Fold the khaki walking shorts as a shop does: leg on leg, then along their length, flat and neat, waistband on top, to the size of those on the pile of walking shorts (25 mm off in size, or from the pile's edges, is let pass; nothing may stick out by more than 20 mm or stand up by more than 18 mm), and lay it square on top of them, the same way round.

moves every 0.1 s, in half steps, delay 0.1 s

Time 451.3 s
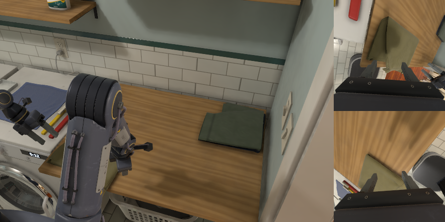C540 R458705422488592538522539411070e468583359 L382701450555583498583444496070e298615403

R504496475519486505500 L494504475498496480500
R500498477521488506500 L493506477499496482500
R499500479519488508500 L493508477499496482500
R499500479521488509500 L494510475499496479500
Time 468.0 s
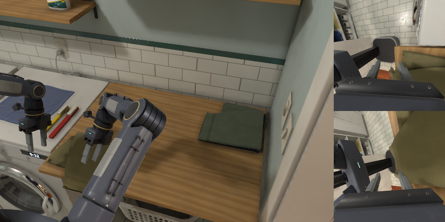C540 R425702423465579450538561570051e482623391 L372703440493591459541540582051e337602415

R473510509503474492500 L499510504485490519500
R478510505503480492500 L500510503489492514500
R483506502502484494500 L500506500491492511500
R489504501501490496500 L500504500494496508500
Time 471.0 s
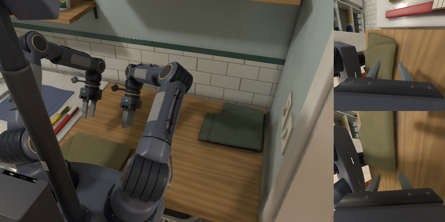C540 R456706474483582446525557578051e506627445 L410706489482582446526557578051e383610470

R501498496
hold
hold
hold
R500504497497500500500 L500504497497500500500
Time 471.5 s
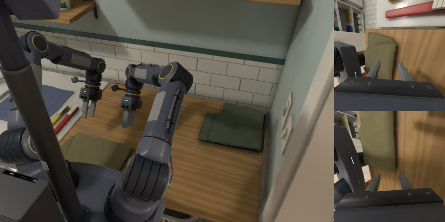C540 R456706473483582446525557578051e506627445 L410706489482582446526557578051e383610470

R500512497493500502500 L500510497493500502500
R500520497492502504500 L498520496492500504500
R498524496489502504500 L498524496489500504500
R498526493486502504500 L498524493486500504500
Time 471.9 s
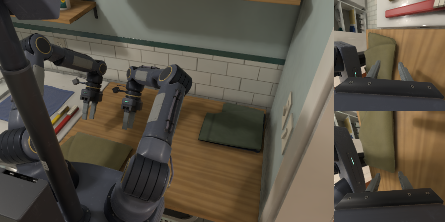C540 R456709473481579442525561575051e505630446 L409709489481579442525561575051e384613472

R496528492486500504500 L498526493486500504500
R497526490489500504500 L497526490489500504500
R496524489489500504500 L496526489489502504500
R496522489489502504500 L496522489489502504500
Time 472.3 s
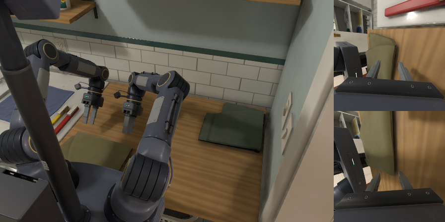C540 R455714472479573435523568569051e504637449 L409714488479573435523569569051e386620476

R496522489489502504500 L497522488490500503500
R498522486492500504500 L497520485492500504500
R497520485493500502500 L495518483492500504500
R495520481493500502500 L497518482493500502500
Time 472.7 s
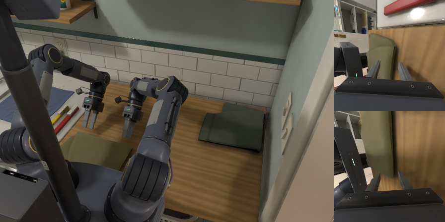C540 R454719470477568430521574564051e503643450 L408719486476567430521574564051e388626479

R493518479493500502500 L495516481493500502500
R495510478 L495512478
R495504478 L493506477
R494500475500500500500 L493500477
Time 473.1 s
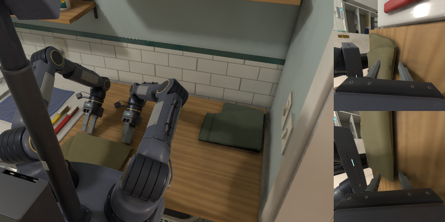C540 R453722466476564428520576561051e503646451 L407722482475564427521577561051e389629480

R493500477 L493498477
R495500481 L493500479
R495500483 L495500483
R497500485 L497498488
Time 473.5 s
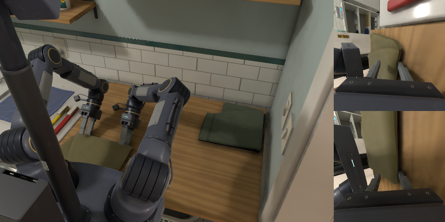C540 R452723462476564428520576561051e505645450 L405723478475564427521577561051e387627479

R497500488 L499498489
L499498492
hold
hold
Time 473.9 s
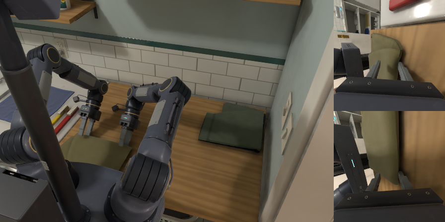C540 R451723461476565428520576561051e505644450 L405723476475564427521577561051e387626478

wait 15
R499496494 L500496497e492504501
R499492492 L499492494
R497488490 L498488493500498500500
R499484489 L497484490
R499484489 L497484490
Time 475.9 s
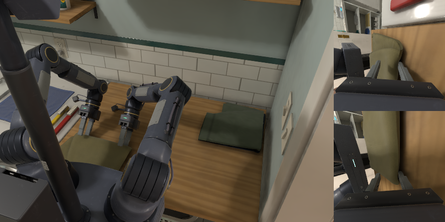C540 R451722460476564427520577561051e506643449 L405721476476564427520577561051e385625478

R499484489 L499484489
R497484490 L499486489
R497486490 L497486490
R499488492 L497488490
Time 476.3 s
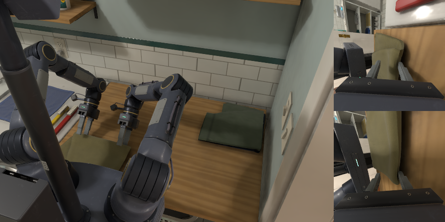C540 R450719458476564427520576561051e507640449 L404719475476564427520577561051e384622477

R499490492499500502500 L499490492
R499492494 L499492494
R499494494 L501494496
hold
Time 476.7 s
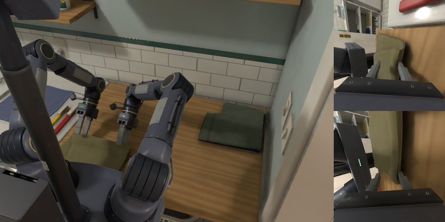C540 R450717457475564427520577561051e507638448 L404717473476564427520577561051e384620476

hold
L500498497
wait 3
R502500504
R504500511501500498503
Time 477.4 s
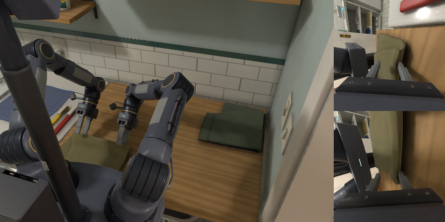C540 R450716457475564427520577561051e508638448 L404716473476564427520577561051e383620476

R506504515
R506508515500500500506
R505518509500500500500
R503526502500500500508
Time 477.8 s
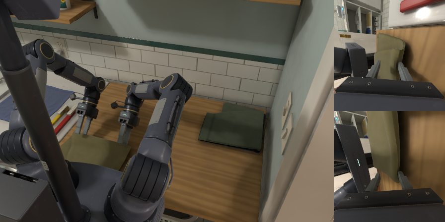C540 R451718460476564427520577561056e506640449 L404716473476564427520577561051e383620476

R499520494
R497512488
R493504479
R494502472
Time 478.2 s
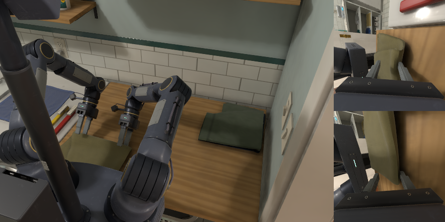C540 R450722459476564427520577561059e506642449 L404716473476564427520577561051e383620476

R493500474
R495498478
R495498483
R497498488
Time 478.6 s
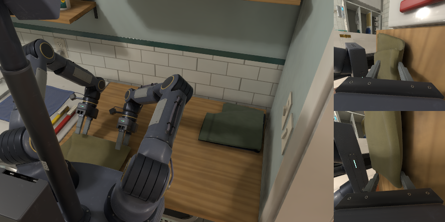C540 R449722455476564427520577561059e507641449 L404716473476564427520577561051e383620476

hold
hold
hold
R500494497
R501490496
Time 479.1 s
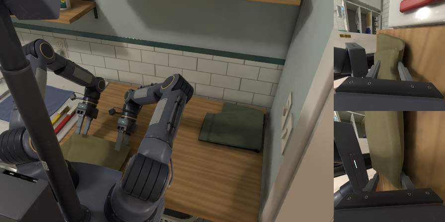C540 R449722454476564427520577561059e507640449 L404716473476564427520577561051e383620476

R499482494
R499478492
R497480490
R497484488
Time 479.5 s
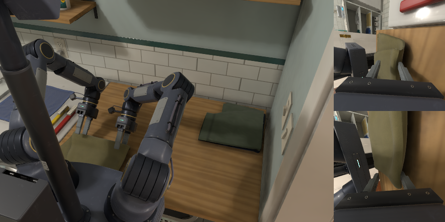C540 R449719453476564427520577561059e508638448 L404716473476564427520577561051e383620476

R497492485e508496496
R497498485e507502498
R497504488e503504500
R497506488e503504500
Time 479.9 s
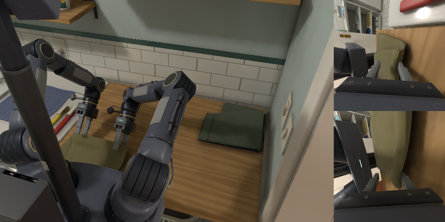C540 R448717451476564427520577561059e509637447 L404716473476564427520577561051e383620476

R497506490
R499504492
R501502496
hold
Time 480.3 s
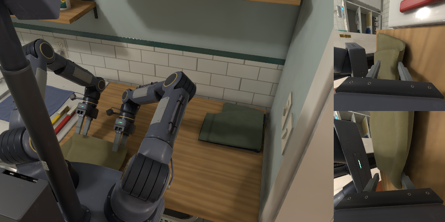C540 R447718449476564427520577561059e509637447 L404716473476564427520577561051e384620476

hold
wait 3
R500500497500500500492
hold
hold
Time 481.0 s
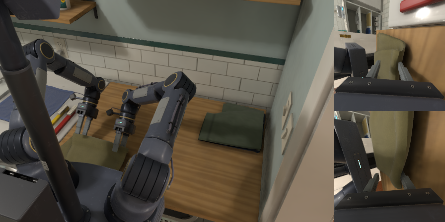C540 R447719449476564427520577561059e509637447 L404716473476564427520577561051e384620476

hold
R501498498500500500492
R502502501
R503504502502500501491
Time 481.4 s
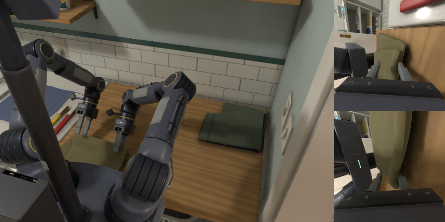C540 R447719449476564427520577561043e509637447 L404716473476564427520577561051e383620476

R503506502
R502506504501500498491
R502508504
R502508504500500500490
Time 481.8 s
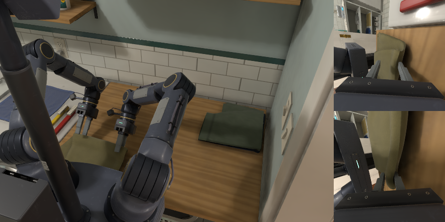C540 R448720451476565428521576561025e509638448 L404716473476564427520577561051e383620476

R503508505500500500490
R503506505500500500493
R503506502
R502506501502500501494
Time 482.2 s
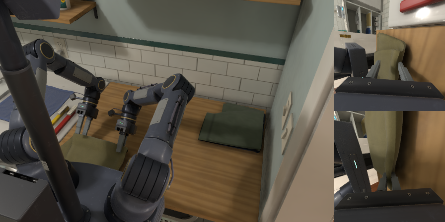C540 R448722452476564427521576561011e508640448 L404716473476564427520577561051e384620476

R502506504502500501494
R502506504500500500495
R502504501500500500495
R501500498500500500495
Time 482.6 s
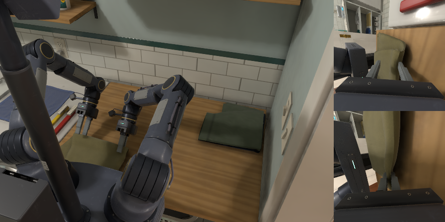C540 R449723453476565428521576561009e508641449 L404716473476564427520577561051e384620476

hold
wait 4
R500492500
R502482501
R503470505 L502498501
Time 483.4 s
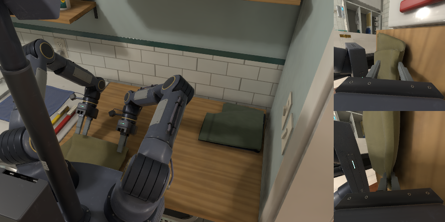C540 R449723453476565428521576561009e508641449 L404716473476564427520577561051e383620476

R504464508 L502498501500502500503
R503462510 L502500504
R504462508 L503500505502500501505
R504464508 L506504512
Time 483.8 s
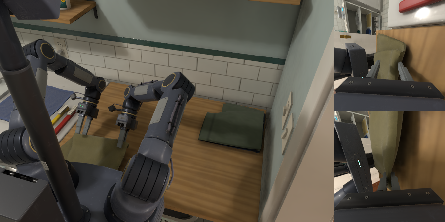C540 R449716455476565428520576561009e508637448 L404716474476564427521577561051e384620476

R504468508 L508510516500500500504
R504474508 L506520512
R503482505 L502526501
R503488502 L496520486
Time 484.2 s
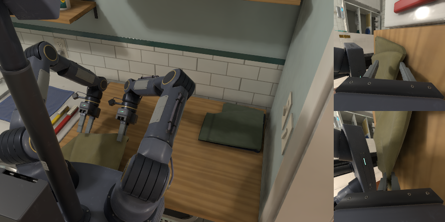C540 R450710457476565428521576561009e508634447 L405719477475564427520577561060e386624478

R502492501 L493508477
R503492500 L493500474
L493500477
L494500482
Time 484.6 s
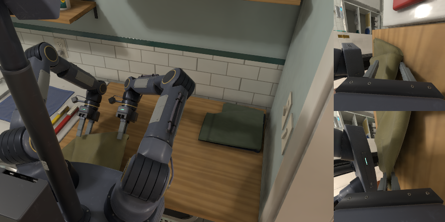C540 R450708458476565428521576561009e508633447 L404721473476564427521577561060e385624478

L497500488
L499498492
hold
hold
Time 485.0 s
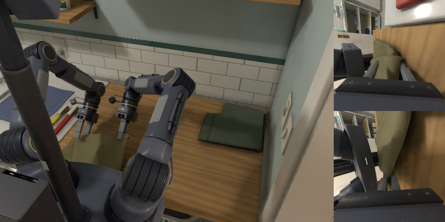C540 R450708458476565428521576561009e508633447 L403722471476564427520577561060e384623477

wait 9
R501498498499500502500
hold
hold
hold
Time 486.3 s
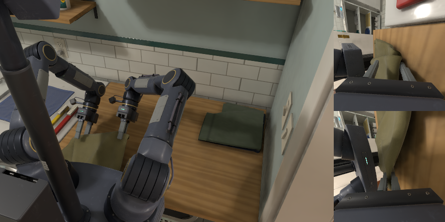C540 R450708458476564427520577561009e508634447 L403722471476564427520577561060e384623477

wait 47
R498496496504500498500 L501492498
R497494495510500497500 L501486498
R496492492517500495500 L502480501
R495490491518500494500 L503480502
R493490489519500495500 L508482512
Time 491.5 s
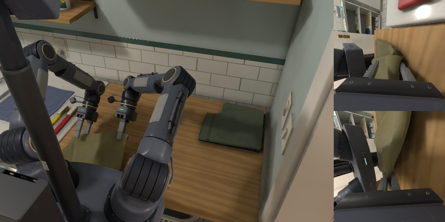C540 R450708457477569431522573565009e508630445 L403720471476564427520577561060e384621476

R493490489519500495500 L511484522
R495490491519500495500 L516488531e507518508
R495490491518502494500 L521492532
R493490489518500494500 L526498526
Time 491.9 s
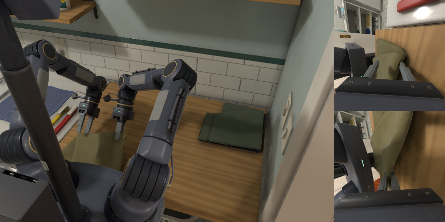C540 R448706455480578441524562575009e509622442 L405716476476564427521577561060e385621477

R493490489521500493500 L530502516
R493490489519500495500 L535506507
R496492492517500495500 L537508499
R498494493512500497500 L534508496
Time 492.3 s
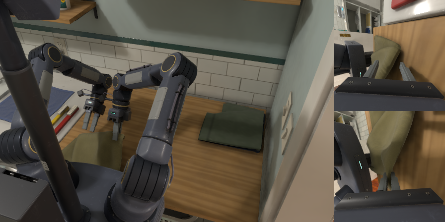C540 R447704454484586452527550582009e508614438 L411717480475564427520577561060e389625478

R497494495510500497500 L527506496
R498496496507500498500 L519504495
R498496496504500498500 L512502494
L507502495
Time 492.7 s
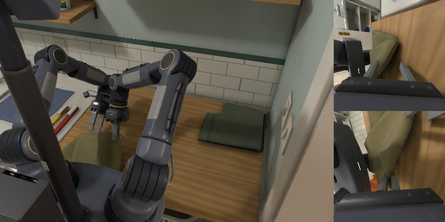C540 R446704453486590459528544586009e507610436 L417718480475564427520577561060e393627479

L502500497
hold
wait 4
L500496497
hold
